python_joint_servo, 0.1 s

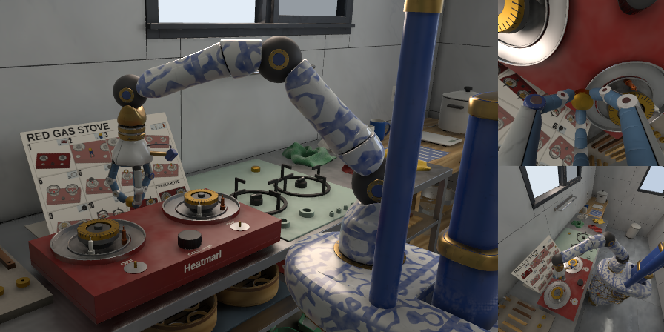R joints -32 37 10 75 -9 68 -56, 499 332 140, 5 -2 -100, -17 99 -2, 27, tips 0 -19 146, 20 12 146, -20 11 146. Torso joints 463. Base. Camera -426 914 576, 66 -69 -31, -71 -70 4
arm.servo_j([-0.555, 0.639, 0.179, 1.305, -0.163, 1.183, -0.984])
arm.gripper.move(0.027)
arm.move_thumb(0.000, -0.019, 0.146)
arm.move_index(0.020, 0.012, 0.146)
arm.move_middle(-0.020, 0.011, 0.146)
torso.move(0.463)
base.move(0.000, 0.000, 0.000)

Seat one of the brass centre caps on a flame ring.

arm.servo_j([-0.644, 0.710, 0.191, 1.164, -0.171, 1.255, -0.911])
arm.gripper.move(0.013)
arm.move_thumb(0.000, -0.003, 0.138)
arm.move_index(-0.002, 0.000, 0.134)
arm.move_middle(0.001, 0.000, 0.135)
